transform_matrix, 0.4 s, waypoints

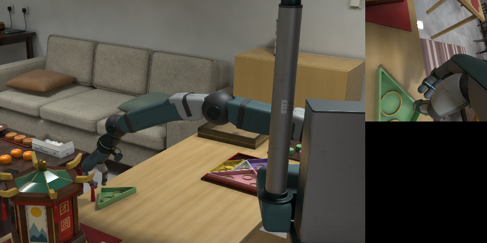R 321 713 62, 27 -17 -95, -9 98 -20, 13, tips 15 33 124, 21 61 126, 5 61 126. Base. Camera -1216 352 834, 94 5 -33, 6 -100 1
matrix: -0.959 -0.085 0.269 0.321 -0.133 0.977 -0.167 0.713 -0.249 -0.196 -0.949 0.062; gripper: 0.013; thumb: 0.015 0.033 0.124; index: 0.021 0.061 0.126; middle: 0.005 0.061 0.126
base: 0.000 0.000 0.000

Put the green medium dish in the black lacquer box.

matrix: -0.960 -0.087 0.267 0.322 -0.134 0.977 -0.166 0.713 -0.247 -0.196 -0.949 0.020; middle: 0.005 0.062 0.126
